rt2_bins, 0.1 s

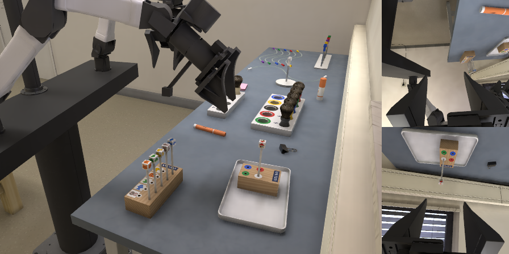R 667 -184 964, 78 -9 -61, 11 99 -1, 75. L 402 129 947, -8 -77 -63, 99 -11 1, 75. Camera 754 -863 1246, -22 86 -46, 97 25 0

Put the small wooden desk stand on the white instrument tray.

0 126 128 124 127 131 128 1 128 128 128 128 128 128 1
